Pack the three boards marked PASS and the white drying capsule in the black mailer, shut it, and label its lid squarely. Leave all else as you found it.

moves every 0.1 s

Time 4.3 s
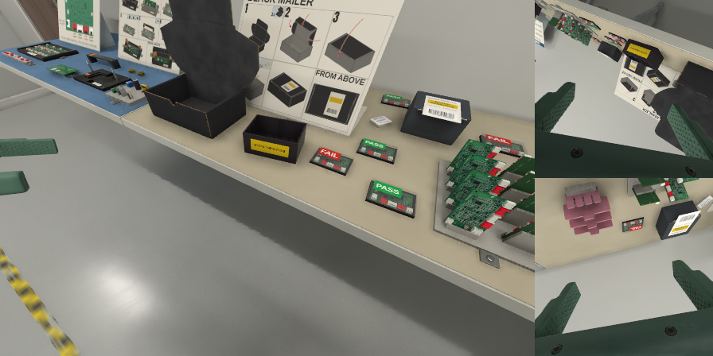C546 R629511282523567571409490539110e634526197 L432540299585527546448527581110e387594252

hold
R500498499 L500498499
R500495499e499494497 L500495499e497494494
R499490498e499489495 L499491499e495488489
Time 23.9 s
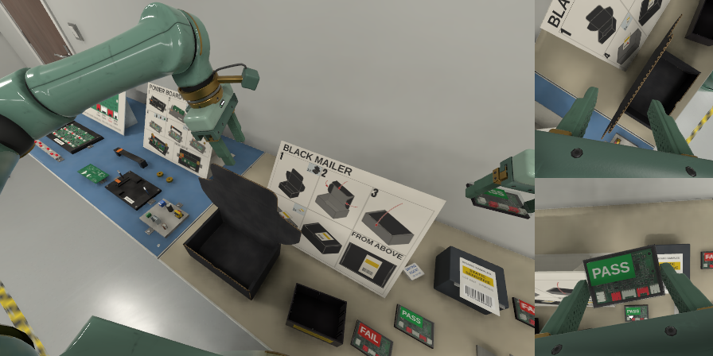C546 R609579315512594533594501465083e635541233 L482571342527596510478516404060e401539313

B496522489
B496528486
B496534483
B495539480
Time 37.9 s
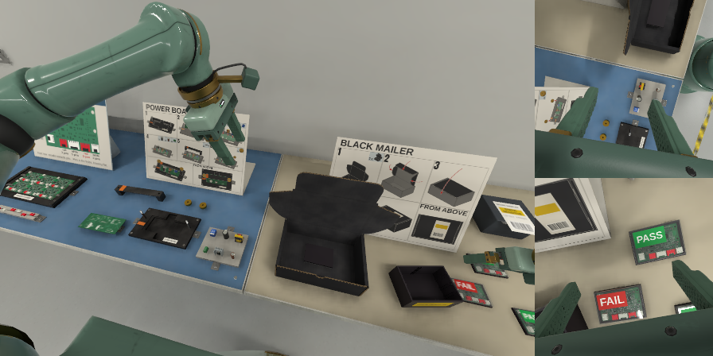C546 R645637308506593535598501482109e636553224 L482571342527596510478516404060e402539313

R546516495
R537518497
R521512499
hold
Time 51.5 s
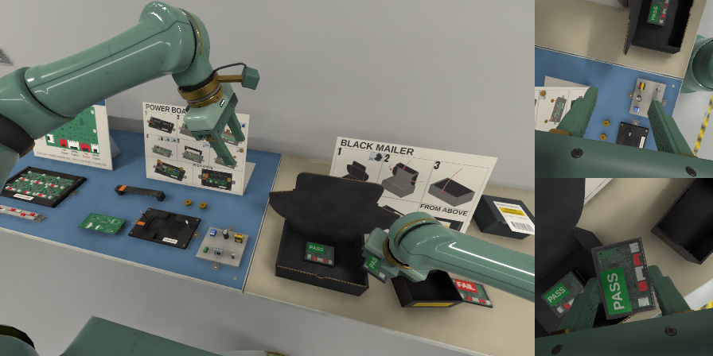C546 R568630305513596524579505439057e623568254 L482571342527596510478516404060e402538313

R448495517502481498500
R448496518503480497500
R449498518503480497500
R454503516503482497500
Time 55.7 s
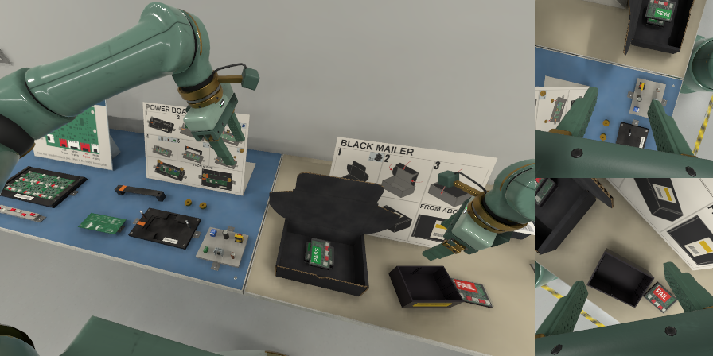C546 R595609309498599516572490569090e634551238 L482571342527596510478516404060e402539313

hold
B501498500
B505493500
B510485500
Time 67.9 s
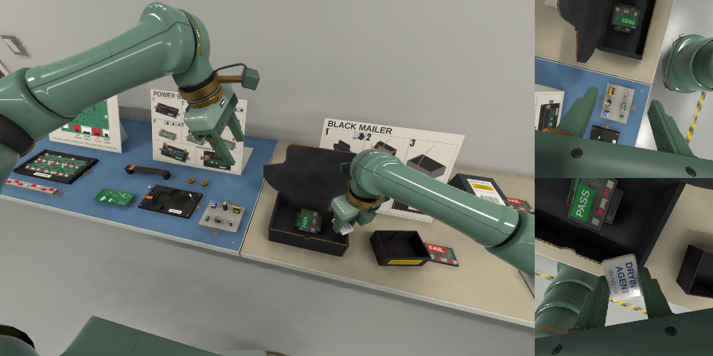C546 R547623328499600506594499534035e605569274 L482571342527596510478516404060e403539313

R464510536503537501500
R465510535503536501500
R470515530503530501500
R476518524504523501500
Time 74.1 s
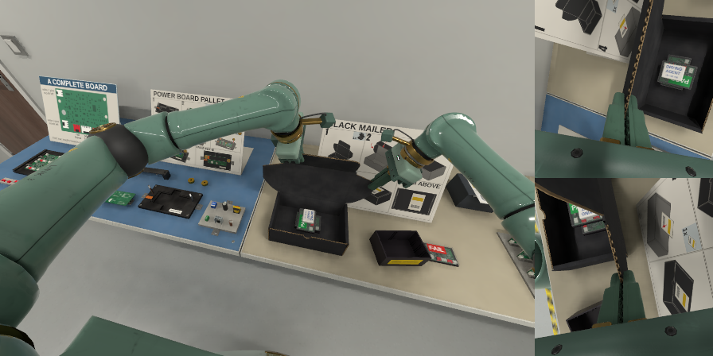C546 R574613354459591510522499598002e603567277 L522594363533586539481546414002e435556321

L498505493522501495500
L498506494522500495500
L498506494522500495500
L498507495522500495500
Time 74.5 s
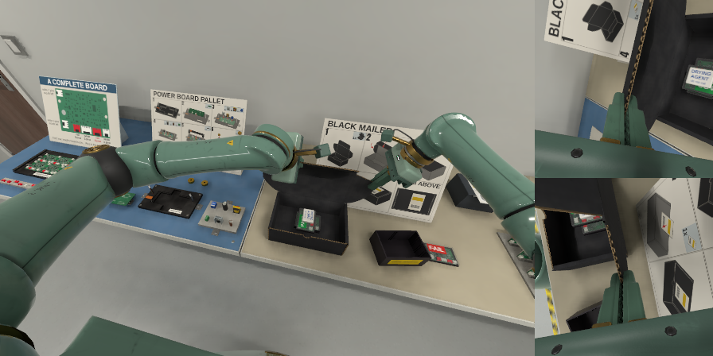C546 R574613354459591510522499598002e603567277 L521595361539568562485571431002e428565318

L499508495522500495500
L499508496522500495500
L498508497521500495500
L498508498521499495500
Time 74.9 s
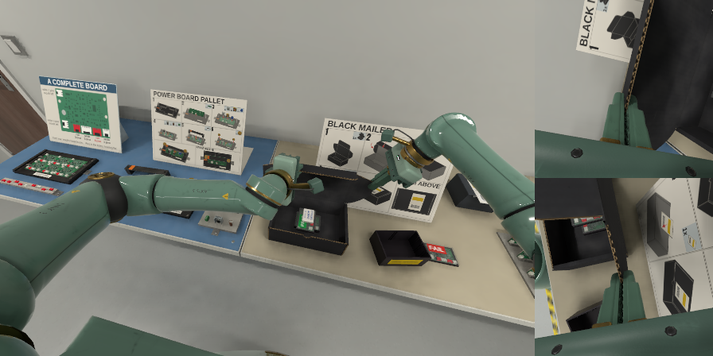C546 R574613354459591510522499598002e603567277 L521598359544536582492593464002e424576312

L498509498521499495500e500520488
L498509499522499495500e503517489
L499509500522499495500
L498509501521498495500
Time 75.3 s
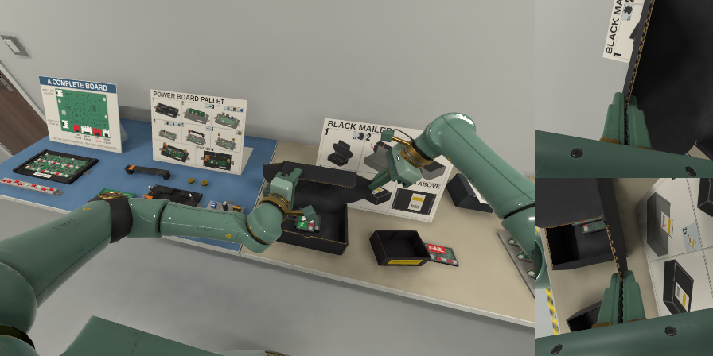C546 R574614354459591510522500598002e603567277 L521602358546502589500600498002e425584306

L498509501521498495500
L498508502521498495500
L498508503521498495500e521513492
L498508504521497495500e526513492
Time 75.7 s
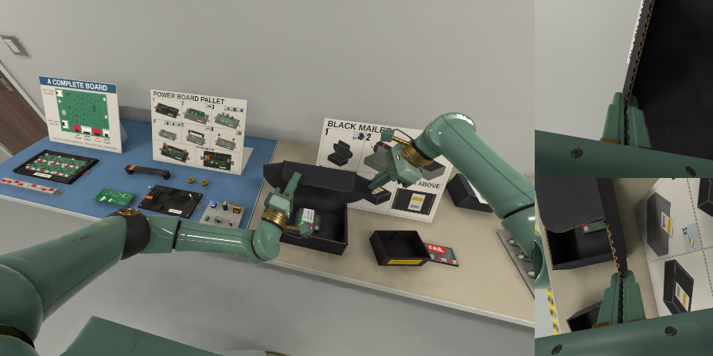C546 R574614354459591510522500598002e603567277 L521605358546469583508595531002e432591302

L499507504520498495500e528513491
L499505502512498497500
hold
hold
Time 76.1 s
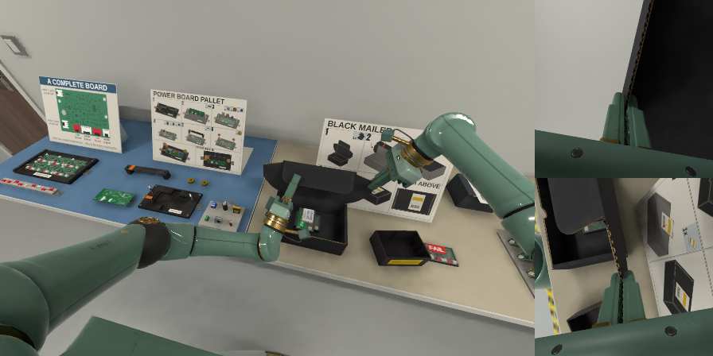C546 R574614354459591510522500598002e603567277 L521607359543452576511587549002e439594300

L498501500500499500528
hold
hold
hold
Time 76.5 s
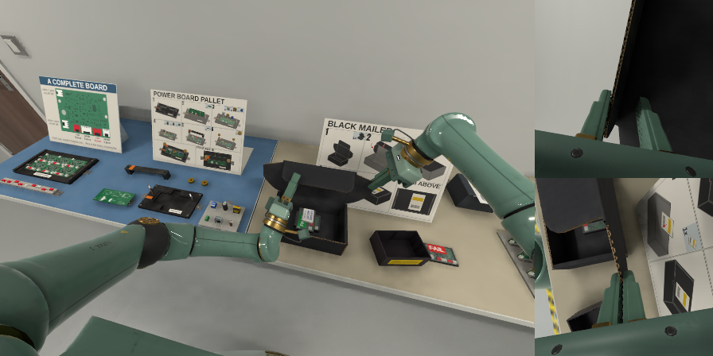C546 R574614354459591510522500598002e603567277 L521607359543452576511587549031e439594300

L500500500
hold
L499501497
L492509486
L484515475
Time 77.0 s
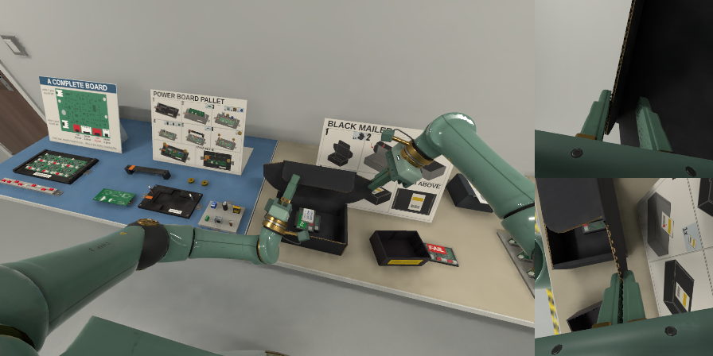C546 R574614354459591509522500598002e603567277 L520609357543452576511587549031e438595299

L475508478
L470498488499499501504
L472494491492498507500
L480490490486497513503e458481507
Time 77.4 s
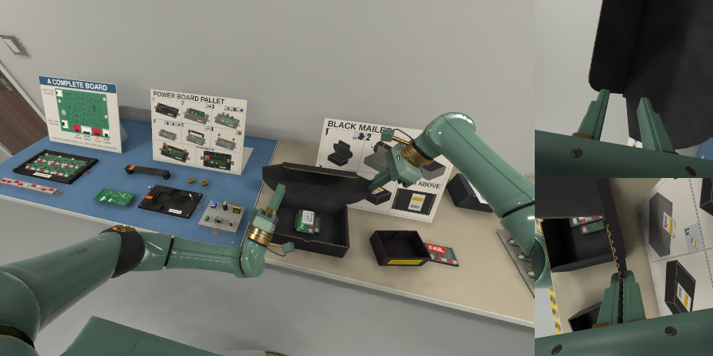C546 R574613354458590508522501598002e603567277 L509609350543458580507590544035e425595296

L487489489483496516500e465479508
L491490489482496517504
L494488490481497515500
L496486491480499512503
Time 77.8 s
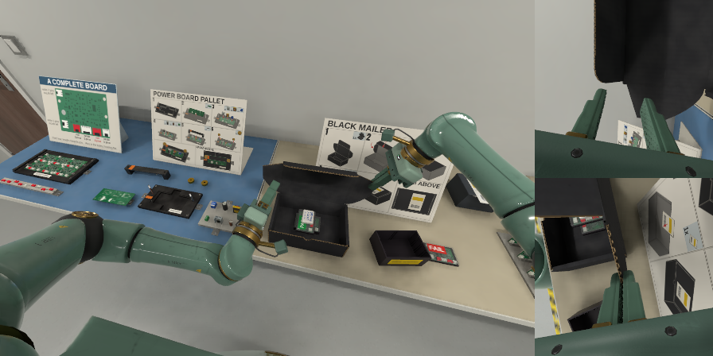C546 R574613354458590509522501598002e603567277 L504605346544487589485597521042e411586299

L498482493478501509500
L500478495475502505505e491477512
L503474497473503501500e496474516
L506471499472503498500e499473518
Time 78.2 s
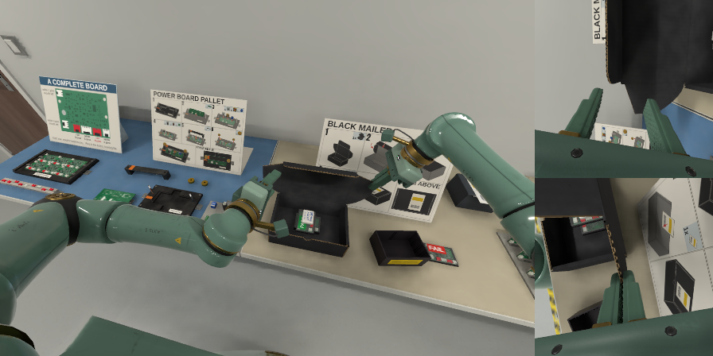C546 R574614354458591509522501598002e603567277 L504595344545528585475595482050e407577304

L508469501470502495500e503470519
L508468503469501494500e504466519
L505475506469500494500e502467516
L501485511469500496500e500470512
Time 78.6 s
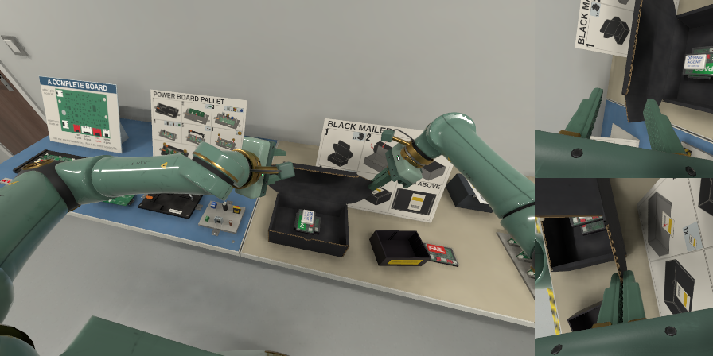C546 R574614354458590509522500598002e603567277 L507582346550558565482580443050e408564311

L497495517470500498500e500473509
L493503521471500500500e501481506
L489512525472500501500e504489505
L486520527473501503500
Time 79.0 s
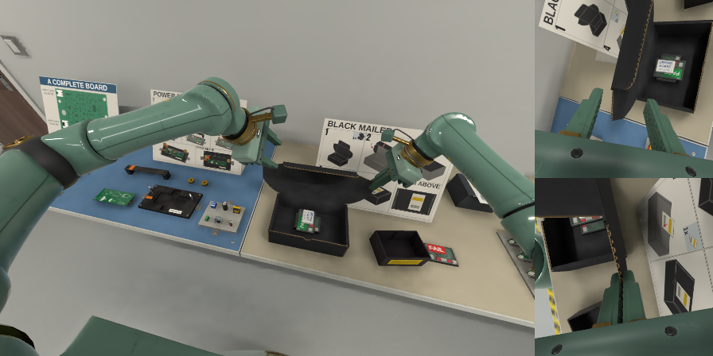C546 R574614354458591509522500598002e603567277 L504583355550579534483548414050e409555315

L483527530474501504500
L482530532475501505500
L481533532478502506500
L481532530481502506500
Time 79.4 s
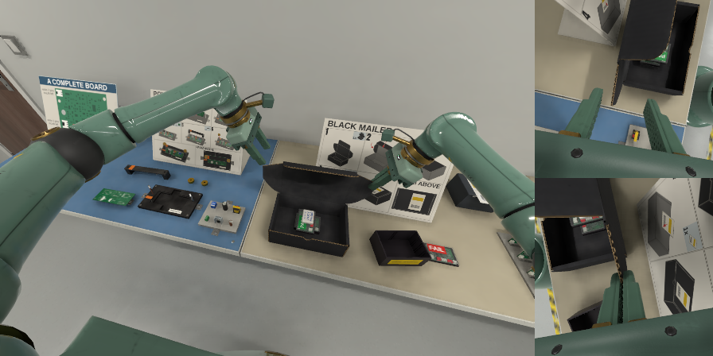C546 R574613354458591509522500598002e603567277 L496596369545589501479511403050e419555319

L487522519488501504500
hold
L498501500
hold
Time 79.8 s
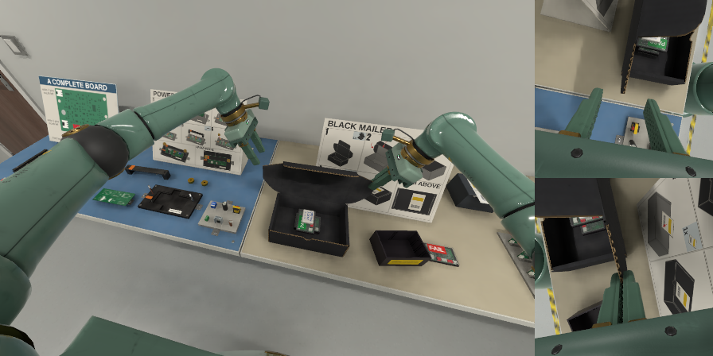C546 R574613354458591509522500598002e603567277 L493602373542590490477500403050e427555320

hold
L500500500
hold
L501500499
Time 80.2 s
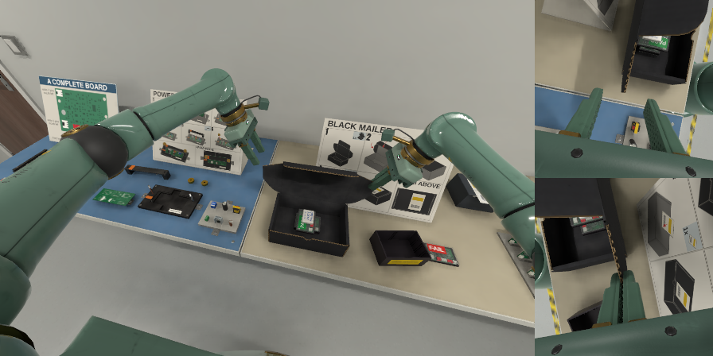C546 R574613354458591509522500598002e603567277 L493602373542590491478500403050e427555320

hold
L500499499
hold
hold
L507516499
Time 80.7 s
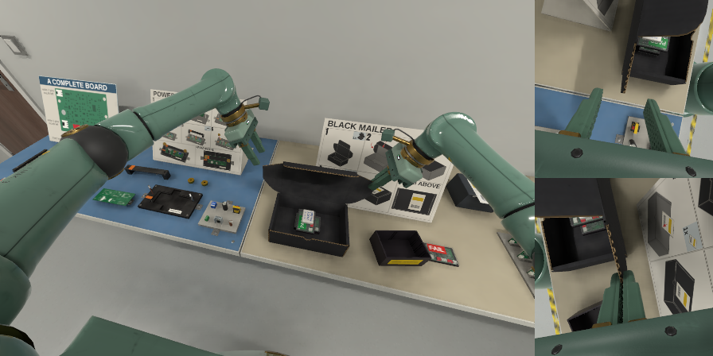C546 R574613354458591509522500598002e603567277 L493603373542590491478501403050e427555320

L513530498
L512528497
L508518498500500500460
L504509498500500500460
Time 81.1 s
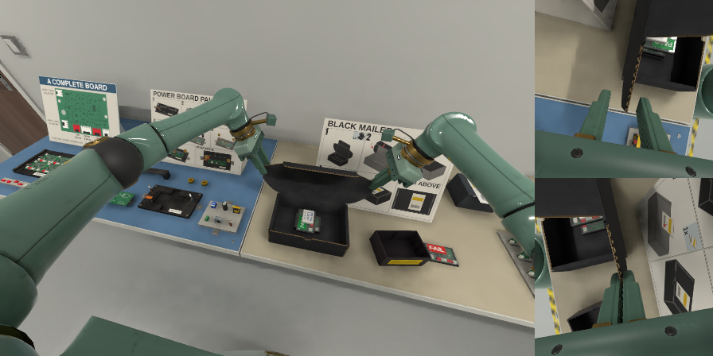C546 R574613354458591509522500598002e603567277 L498614372542590490477500403017e432560320

L501502499500500500468
hold
R500500499500502500500 L500500499501498500500
R499500495500510500500 L499500496501490501500
